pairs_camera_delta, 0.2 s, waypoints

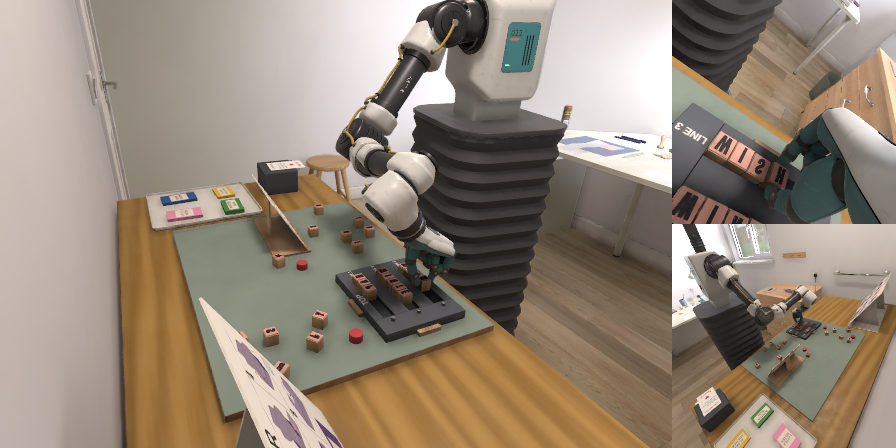R 178 108 877, -1 90 44, 91 -17 37, 9, tips 15 29 124, 16 62 125, 7 45 63, -10 42 56, -22 41 51. Base. Camera 534, 2 -90 -44

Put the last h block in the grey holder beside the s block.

position x=-1 y=+2 z=+3 grip=-9 thumb thumb_x=+1 thumb_y=+14 thumb_z=-4 index index_x=+2 index_y=-13 index_z=-4 middle middle_x=+0 middle_y=+0 middle_z=+0 ring ring_x=+0 ring_y=+0 ring_z=+0 little little_x=+1 little_y=+0 little_z=+0 | base forward=+0 left=+0 turn_left=+0.0
